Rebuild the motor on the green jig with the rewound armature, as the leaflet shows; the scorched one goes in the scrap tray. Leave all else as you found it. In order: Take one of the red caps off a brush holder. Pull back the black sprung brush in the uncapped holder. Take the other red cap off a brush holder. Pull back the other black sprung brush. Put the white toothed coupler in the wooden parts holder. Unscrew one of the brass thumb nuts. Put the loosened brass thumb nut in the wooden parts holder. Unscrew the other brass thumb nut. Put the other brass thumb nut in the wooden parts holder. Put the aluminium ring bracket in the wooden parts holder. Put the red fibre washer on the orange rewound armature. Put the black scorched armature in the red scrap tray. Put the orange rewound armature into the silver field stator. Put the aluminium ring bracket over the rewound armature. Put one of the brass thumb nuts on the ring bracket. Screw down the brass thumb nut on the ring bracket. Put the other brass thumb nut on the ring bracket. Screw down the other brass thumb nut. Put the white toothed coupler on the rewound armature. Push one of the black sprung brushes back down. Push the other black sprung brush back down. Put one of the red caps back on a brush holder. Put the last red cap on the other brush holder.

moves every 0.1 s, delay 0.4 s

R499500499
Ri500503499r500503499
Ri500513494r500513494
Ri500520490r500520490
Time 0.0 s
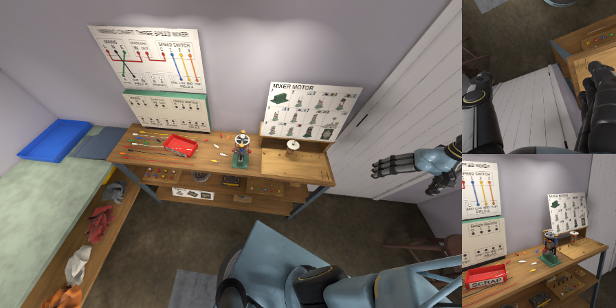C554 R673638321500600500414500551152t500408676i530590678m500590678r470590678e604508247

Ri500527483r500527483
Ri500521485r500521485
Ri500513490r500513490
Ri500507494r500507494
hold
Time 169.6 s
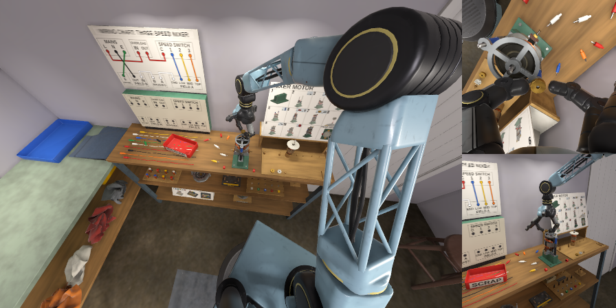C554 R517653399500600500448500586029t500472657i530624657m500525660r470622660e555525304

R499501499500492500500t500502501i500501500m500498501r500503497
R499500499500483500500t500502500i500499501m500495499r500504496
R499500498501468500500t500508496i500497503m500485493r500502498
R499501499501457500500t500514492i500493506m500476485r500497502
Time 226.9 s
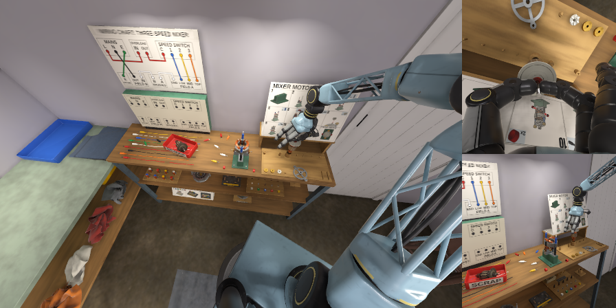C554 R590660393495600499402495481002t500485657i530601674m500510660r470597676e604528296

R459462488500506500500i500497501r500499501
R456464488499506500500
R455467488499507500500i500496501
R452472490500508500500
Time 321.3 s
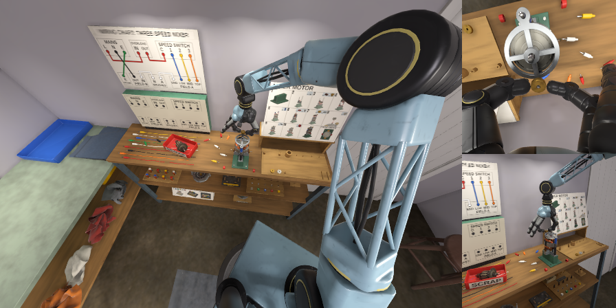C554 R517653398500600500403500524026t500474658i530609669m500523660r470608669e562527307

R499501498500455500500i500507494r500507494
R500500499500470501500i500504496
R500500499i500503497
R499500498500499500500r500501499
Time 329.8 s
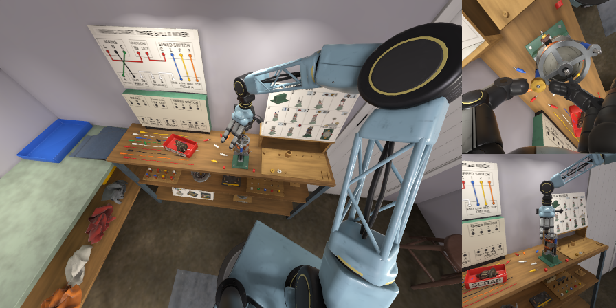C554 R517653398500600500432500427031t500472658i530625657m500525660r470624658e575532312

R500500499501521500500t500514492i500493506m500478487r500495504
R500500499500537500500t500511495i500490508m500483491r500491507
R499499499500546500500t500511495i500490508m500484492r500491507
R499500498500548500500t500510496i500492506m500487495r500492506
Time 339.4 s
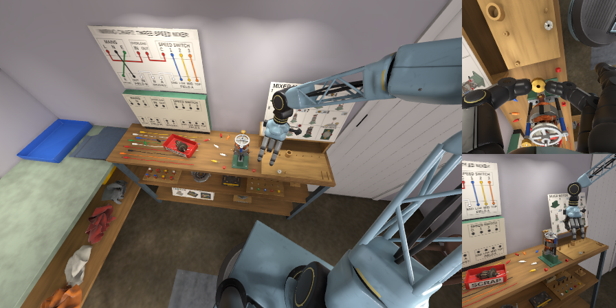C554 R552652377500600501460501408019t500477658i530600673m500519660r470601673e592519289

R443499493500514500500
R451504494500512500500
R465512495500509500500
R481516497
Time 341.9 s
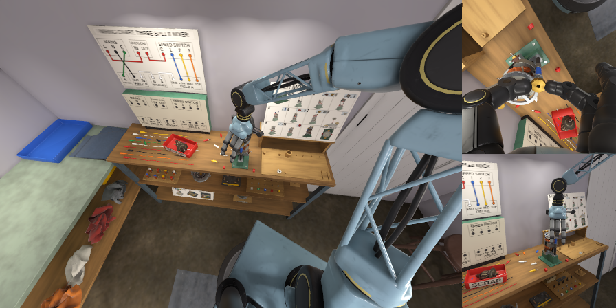C554 R514650374500600500432500427019t500477658i530600673m500519660r470601673e573519295

R500502499
hold
R499503499
R499504499
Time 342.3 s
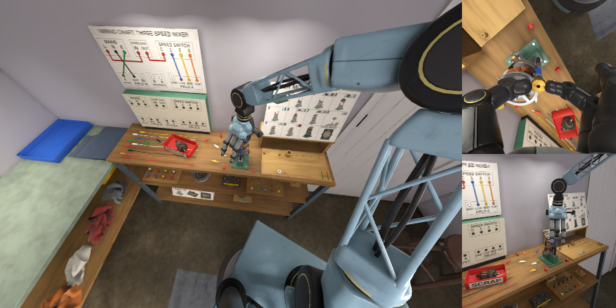C554 R514650374500600500432500427019t500477658i530600673m500519660r470601673e572519295

R500504499
R500503499
R500503499
R499503499
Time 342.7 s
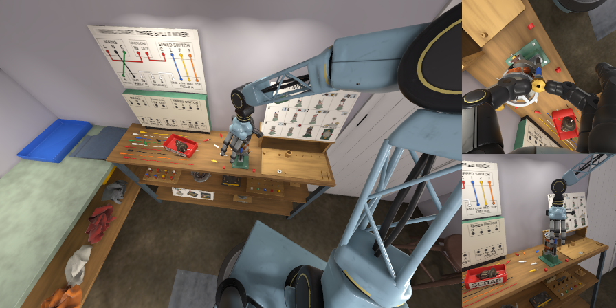C554 R514651374500600500432500427019t500477658i530600673m500519660r470601673e572519296

R500500499
hold
R499500499
hold
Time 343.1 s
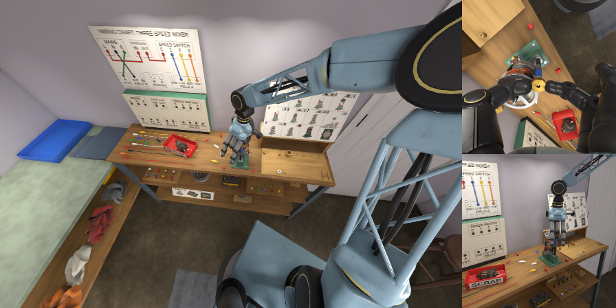C554 R514652374500600500432500427019t500477658i530600673m500519660r470601673e572520296

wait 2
R500501499500504500500
R501502498500510499500
R500502498500524499500
R500502499500539500500
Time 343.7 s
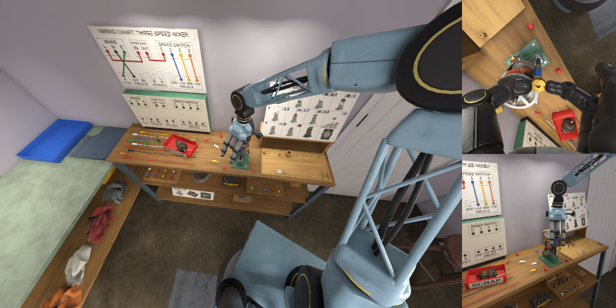C554 R514652374500600500432500427019t500477658i530600673m500519660r470601673e572520296

R500501499500547500500
R500501499500548499500
R500501499500548499500
R500501499501547500500
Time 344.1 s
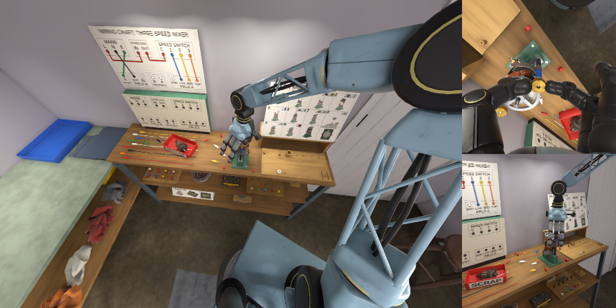C554 R514653374500600500420500440019t500477658i530600673m500519660r470601673e570519296

R500501499501546500500
R500501499500546500500
R500501499500546500500
R500501499500544500500
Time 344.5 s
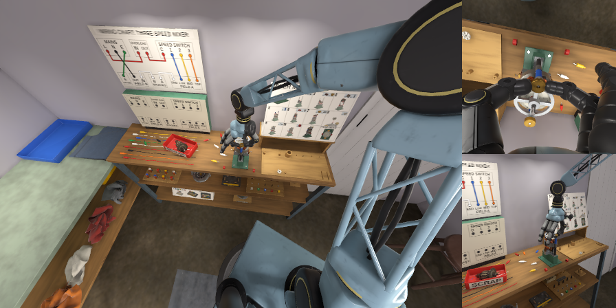C554 R514653374500600499400501506019t500477657i530600673m500519660r470601673e563517293

R500501499500530499500
R500501499500512499500
R500501499500502500500
hold
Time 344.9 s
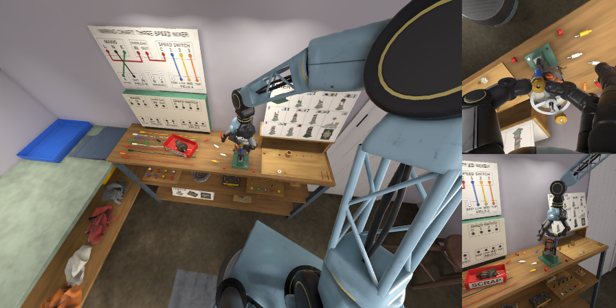C554 R514653375500600500427500568019t500477657i530600673m500519660r470601673e557515290

Rr500499501
Rt500501500m500498500
Rt500499500m500501500r500500499
Rr500500499
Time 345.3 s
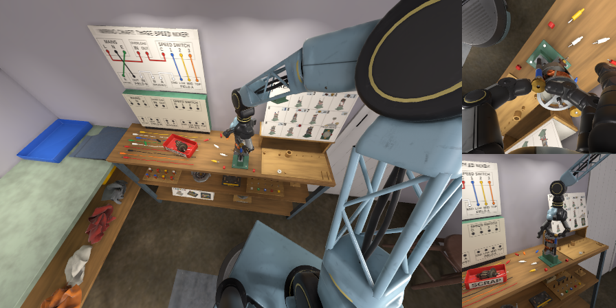C554 R514653375500600500448500586019t500477658i530600673m500519660r470601673e554515289

Rt500499500m500501500
Rt500499500m500501500r500501500
Rt500497500m500502500
Rt500495500m500504500
Rt500496500i500502499r500501499
Rt500499500i500512493m500503500r500512493
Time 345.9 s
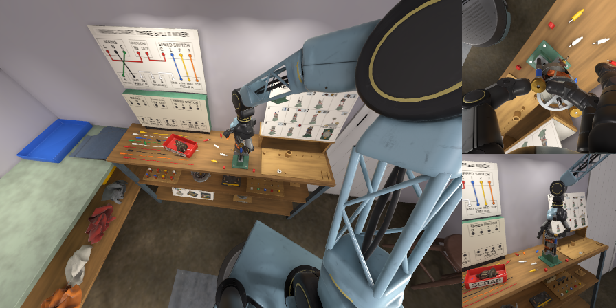C554 R514653375500600500448500585022t500475658i530600673m500521660r470601673e554515289

Ri500515491r500515491
R499500499500498500500i500514491r500514491
R499500499500493500500i500511492r500512491
R500501499500480500500i500509494r500509493
R500501499500465500500i500507495
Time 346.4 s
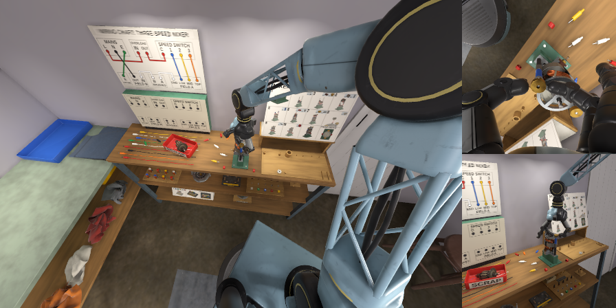C554 R514653375500600500448500585030t500472658i530603672m500525660r470605671e554515289

R499500499500456500500i500504496r500502498
R499500498500453500500i500502498
R499500498500452501500r500501499
R500501498500452501500r500504496
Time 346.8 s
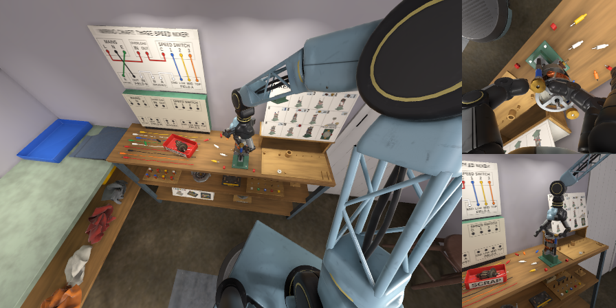C554 R514653375500600499436501577030t500472658i530620661m500525660r470622659e556515290

R500501499500453500500r500504496
R499501499500453500500
R499500499500453500500r500504496
R500500498500453501500
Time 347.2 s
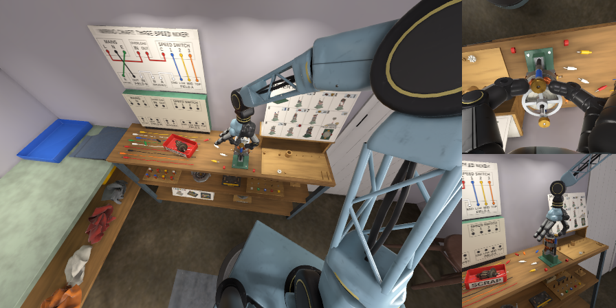C554 R514653374500600499402500520030t500472658i530624657m500525660r470621660e562516292

R500501498500467501500
R500501499501486500500
hold
R499500498500500500500
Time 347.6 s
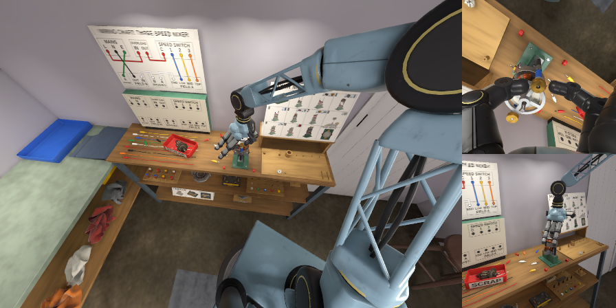C554 R514653374501600500413501451030t500472658i530625657m500525660r470622660e569518295

hold
Rt500501500m500499500r500503497
R499501499500502500500t500504500m500496500
R500501500500504500500t500504499i500499501m500494498r500502498
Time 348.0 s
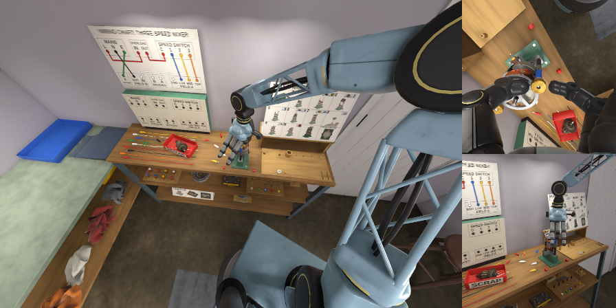C554 R514653374500600501432501427030t500472658i530625657m500525660r470622659e572519296

R500500500500506500500t500499500i500500501m500499500r500503497
R499500499500509500500t500502500m500498500
R499500499500521500500t500504498i500498502m500491496r500503498
R500501499500537500500t500513494i500495504m500479489r500499500
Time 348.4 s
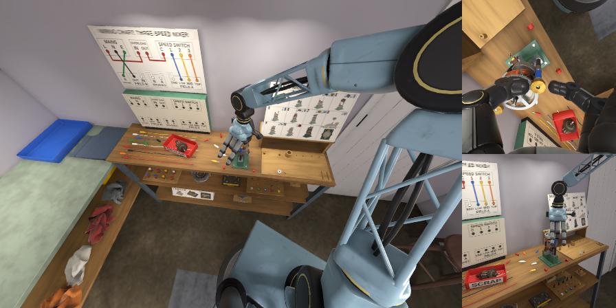C554 R514653374500600500431500428028t500473658i530625657m500524660r470622660e572519296

R500500499500546499500t500518491i500492506m500472483r500495504
R500499500500547499500t500514493i500492506m500478487r500492506
R500499500500546500500t500512495i500492506m500482491r500492506
R500499499501546500500t500508497i500492505m500487495r500492506
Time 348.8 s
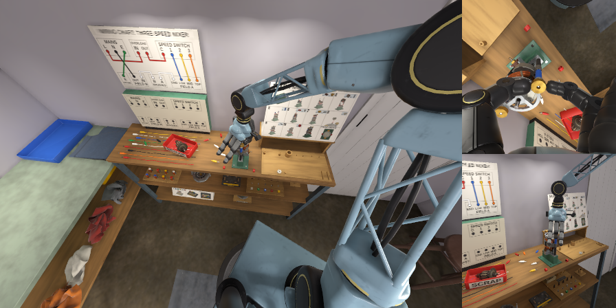C554 R514653374500600500419500441021t500476657i530624658m500520659r470621660e570519296

R500500499500546499500t500505498i500492505m500491497r500492505
R500500500500546499500t500503498i500492505m500493497r500492505
R500500500500546500500t500502499i500492505m500495498r500492505
R500500499500545500500t500502499i500492505m500497499r500492504
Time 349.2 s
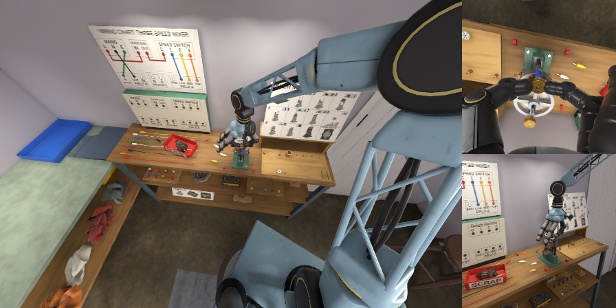C554 R514653374500600499400500506017t500478657i530615665m500518658r470614665e563517293

R500501499500531500500t500502499m500498499r500496502
R500501499t500501499i500501499m500499499r500501499
Ri500506496r500507496
Rt500501500i500510494m500499500r500509495
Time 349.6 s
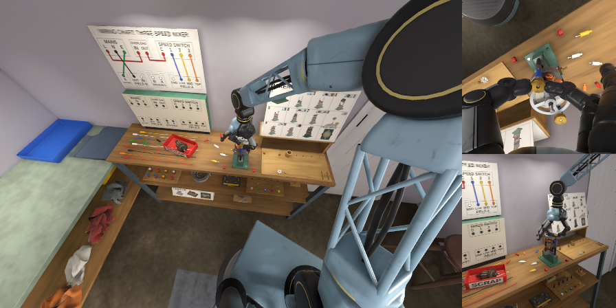C554 R514653375500600500427500568018t500477658i530605671m500518659r470605672e557515290

R500501499500500500500i500510494r500509494
Ri500509495m500499500r500508495
R500500499500499500500t500501500i500503498m500499500r500503498
R500500499500496500500t500500499i500495503m500499500r500497502
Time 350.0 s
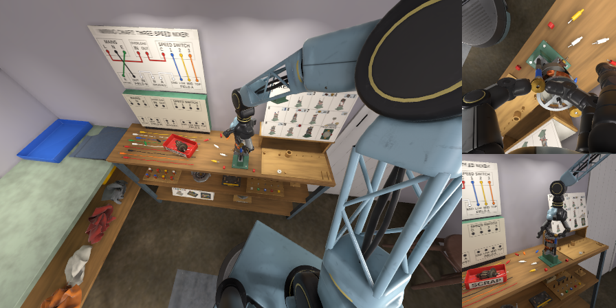C554 R514653375500600500448500585020t500476658i530602672m500519660r470603672e554515289

R500501499500487500500t500499500i500495503m500500499r500494504
R499501499500472500500i500496502m500501500
R499501499500459500500t500499500
R499500498500454500500t500498500m500502500
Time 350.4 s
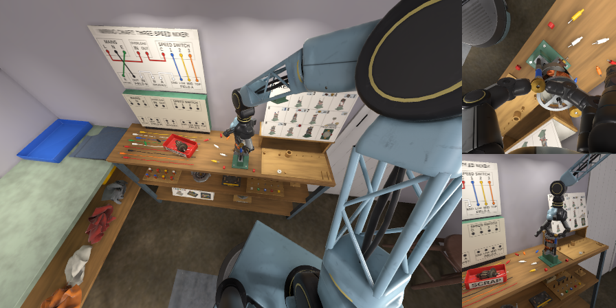C554 R514653375500600500448500585021t500476658i530614666m500520660r470613666e554515289

R499500498500453500500t500496500m500504500
R499501498500453500500m500504499
R499501499500452501500t500498500i500506496m500503500r500506496
R500501499500452501500i500511493r500512492
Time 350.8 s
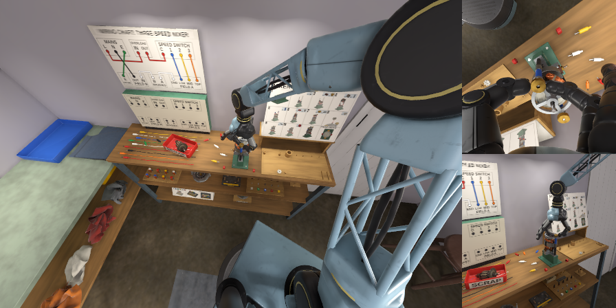C554 R514653375500600499420500560023t500475658i530607670m500521660r470607670e558516291

R500500498500453500500t500501500i500512492r500513490
R499500498501453500500i500510492r500510492
R499501498500458500500i500507494
R500501499500476500500
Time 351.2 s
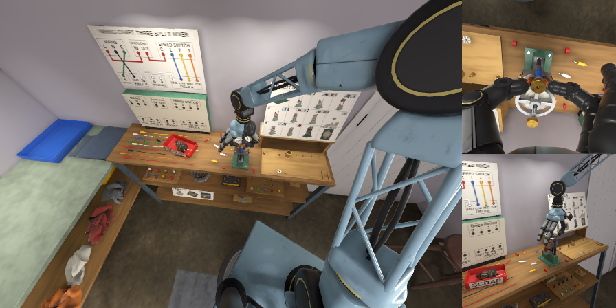C554 R514653374500600500400500493030t500471658i530608669m500525660r470608669e564517293

Ri500503498r500505496
Rr500505496
hold
Rt500502500m500498500
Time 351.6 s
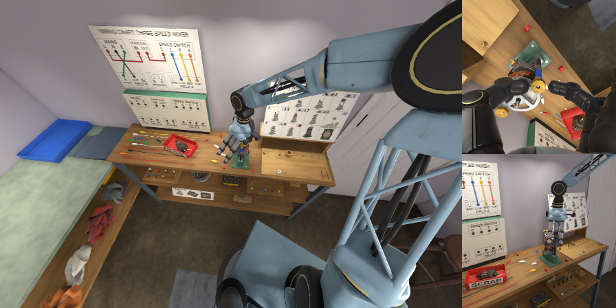C554 R514653374500600500423501437030t500472658i530620660m500525660r470619662e571519296

R500500499500502500500t500501500m500499500
R499500498500505500500t500508497i500498502m500488495r500499500
R499500499500508500500t500501500i500500499m500498500r500502498
R499501499500514500500t500501500m500499500
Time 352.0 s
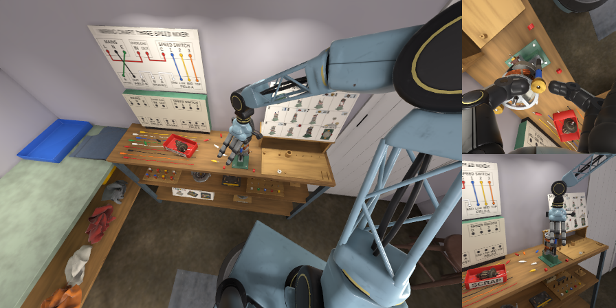C554 R514653374501600500431501427030t500472658i530625657m500525660r470623658e572519296

R500500499500529500500t500509496i500498501m500487494r500502498
R500500499500542500500t500517491i500497503m500474484r500497502
R500500500500547500500t500517490i500495504m500474483r500493505
R500500500500546500500t500515493i500494505m500476487r500493505
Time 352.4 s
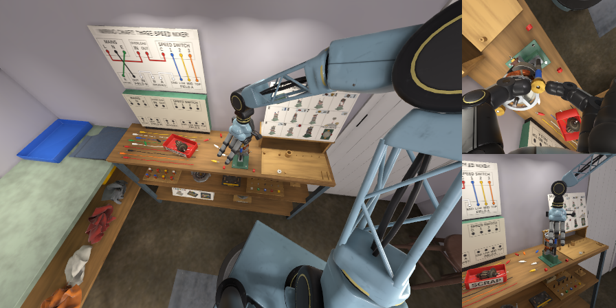C554 R514653374501600500427500432021t500476657i530623658m500520658r470620661e571519296

R500499499500546499500t500512495i500492505m500482491r500495503
R500499499500546499500t500508497i500493505m500487495r500498501
R500500500500546499500t500505498m500491497
R500500500500546500500t500503499m500494498
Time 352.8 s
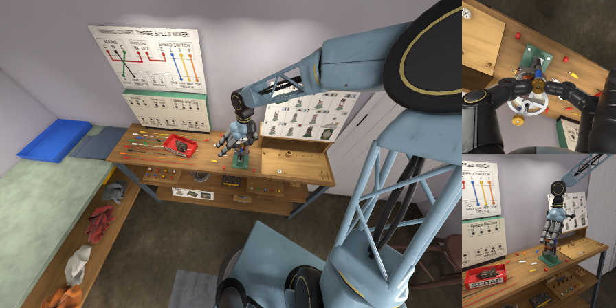C554 R514653374500600499402500480016t500478656i530617664m500518657r470614666e566517294

R500500500500546500500t500502499m500496498r500505497
R500501499500539500500t500502499m500497499r500506496
R500501499500522499500t500502499i500504497m500498499r500508495
Rt500502500i500506495m500499500r500508495
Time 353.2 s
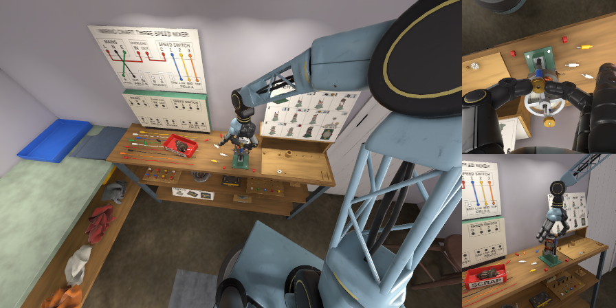C554 R514653375500600499412501547017t500478657i530606672m500518659r470603673e559516291

Rt500501500i500508494r500509494
Ri500510493m500499500r500508494
R500501499500498500500i500506496m500499500r500503498
R500501499500496500500t500501500i500498501r500497502
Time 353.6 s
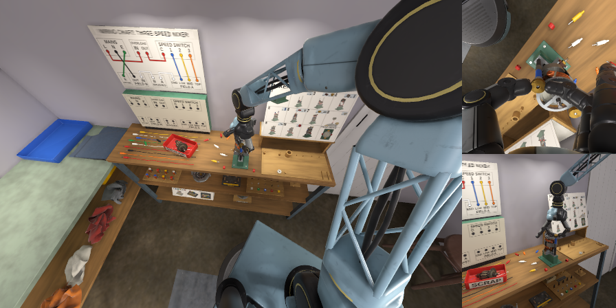C554 R514653375500600499448501585019t500477658i530606671m500519659r470606672e554515289

R500501499500488500500t500499500i500494504m500501500r500495504
R499501499500472500500
R499501499500459501500t500498500m500501500
R499500499500454501500m500501500
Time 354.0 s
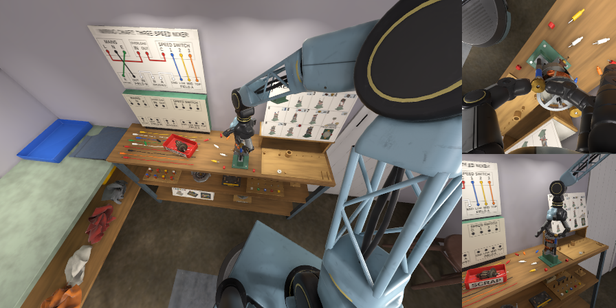C554 R514653375500600499447501585020t500476658i530613667m500519660r470615666e554515289

R500500499501453500500t500496499m500504499
R499501498501452500500m500504499
R499501498500452500500t500498500i500507495m500503500r500507495
R500501499500452500500i500512491
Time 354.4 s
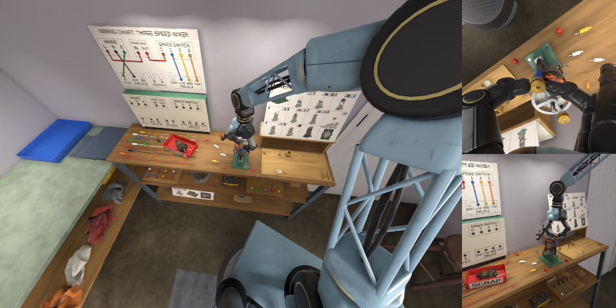C554 R514653375500600499420501560023t500475658i530607671m500521660r470609670e557516291

R499500499500452500500i500511491m500501501r500513490
R499500498500453500500t500501500i500511491
R500500498500459500500r500509492
R500501498500476501500i500505496
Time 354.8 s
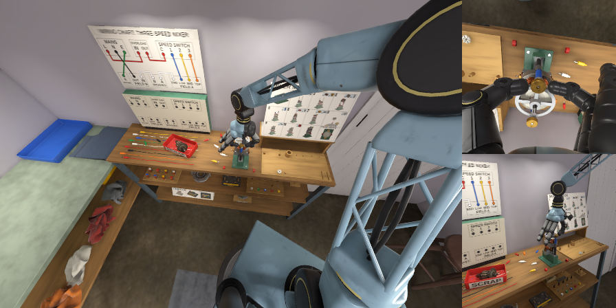C554 R514653374501600500400501493030t500472657i530608670m500525659r470609670e564517293

Rr500504496
R499501499500500500500i500502499
hold
Rt500502500m500498500
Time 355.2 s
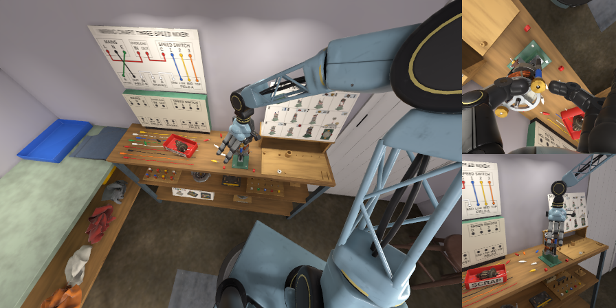C554 R514653374501600500427501432030t500472658i530622659m500525660r470621661e571519296

R500500499500503500500
R500500499500505500500t500507497i500499501m500488494r500502498
R500500499500507500500t500501500i500501499m500498500r500504496
R500500499500514500500m500500501
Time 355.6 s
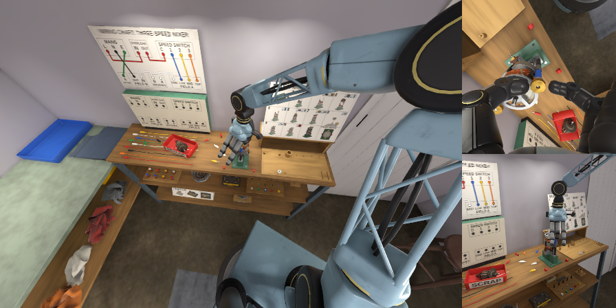C554 R514653374500600500432500427030t500472658i530625657m500525660r470620661e572519296

R500500499500529500500t500507497i500499501m500488495r500503497
R499500499500542499500t500516492i500495504m500474485r500499501
R499500500500547499500t500517490i500492507m500472482r500496503
R500500500500547500500t500516493i500492506m500476487r500494505
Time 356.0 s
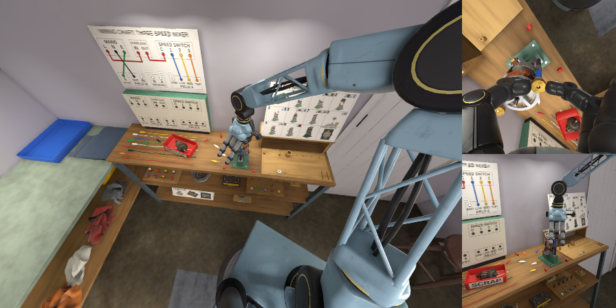C554 R514653374500600500427500432021t500476657i530623658m500520658r470619662e571519296

R500500500500546500500t500512495i500492506m500481491r500492505
R500500500500546499500t500509497i500492506m500486494r500492505
R500500500500546499500t500505498i500492505m500491496r500492505
R500500500500546500500t500503499i500493504m500494498r500492505
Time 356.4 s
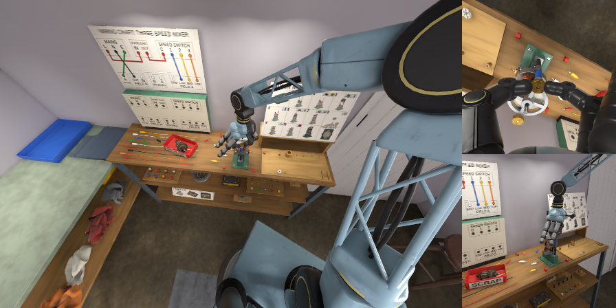C554 R514653374501600500402500480016t500478656i530619662m500517658r470617664e565517294

R501501500500546500500t500502499i500497502m500496498r500492504
R501501499500539500500i500496502m500497499r500496502
R500501499500521500500t500502500i500498501m500498499
R500501499500506500500t500501500i500502498r500504498
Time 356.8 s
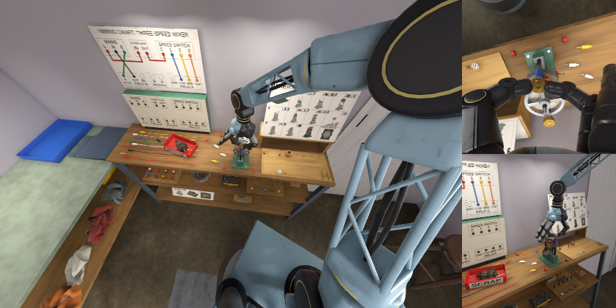C554 R514653375500600499412501547017t500478657i530609670m500518659r470607670e559516291

Rm500498500r500507496
Ri500507496m500499500r500509494
R500501499500499500500t500501500i500503498r500504498
R500501499500496500500t500501500i500497502m500499500r500496502
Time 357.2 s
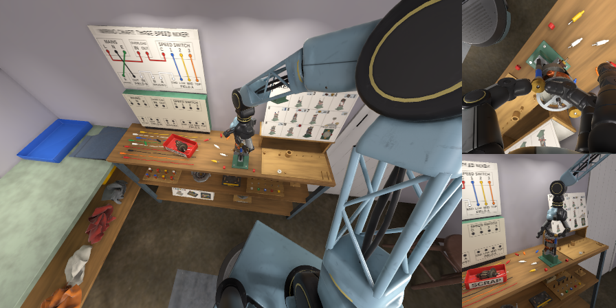C554 R514653375500600499448500585019t500477657i530603673m500519660r470600674e554515289

R500501499500487500500t500499500i500495503m500500499r500493504
R500501499500472500500m500501500
R499501499500460500500t500498500
R499501499501454500500m500501500
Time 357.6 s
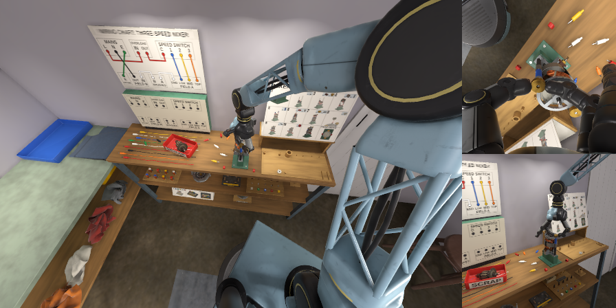C554 R514653375500600499448500585020t500476658i530609669m500519660r470608669e554515289

R499501498501452500500t500495500m500504500
R499500498500452500500
R499500499500453500500t500498500i500504497m500504500r500505497
R499501499500453500500i500512492m500502500r500514492
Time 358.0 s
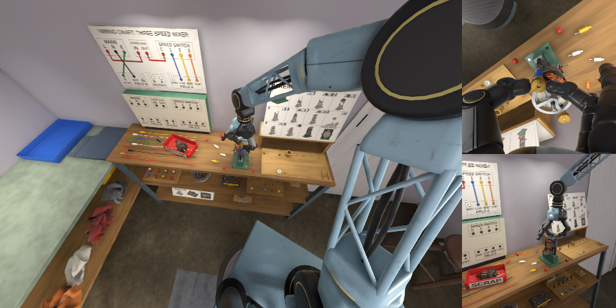C554 R514653375500600499420501560023t500475658i530605672m500521660r470602673e557516291

R500501498500452500500t500501500i500515489r500516490
R500500498500452500500i500513490r500513490
R500500498500458501500i500509493r500506495
R499501499500476501500r500505496
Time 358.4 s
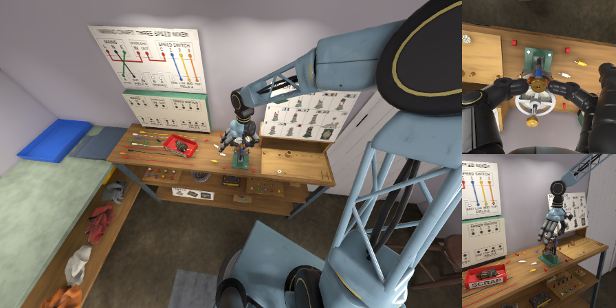C554 R514653375501600500400501493030t500471658i530605671m500525660r470603673e564517293

R499501499500493500500i500502498
Ri500501499r500505496
Ri500501499r500505496
R501500499500501500500t500502500m500497500
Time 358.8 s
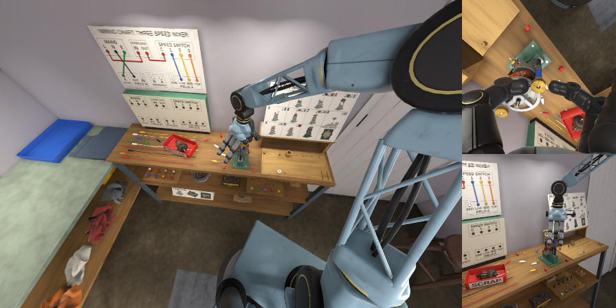C554 R514653374500600500427500431030t500472658i530622659m500525660r470617663e571519296

R500500499500503500500t500505500m500495500
R499500499500505500500t500502500m500498500
R499501499500507500500t500507497i500496503m500488494r500499500
R500501499500514500500t500515492i500493506m500476486r500497503
